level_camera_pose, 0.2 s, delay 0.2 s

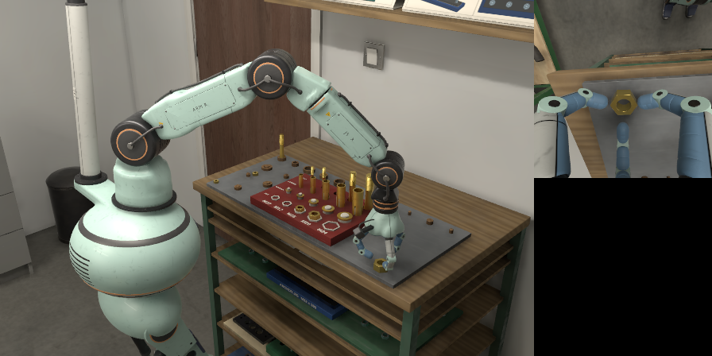R 267 821 1196, 0 100 0, -13 0 99, 45, tips 0 -31 133, 26 15 132, -26 15 132. Base. Camera 1681, -1 44 90, 100 3 0
R567705549500600500487500599045t500500500i500500500m500500500 B500500500

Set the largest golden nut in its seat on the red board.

R567708549500600500486500599045i500499500
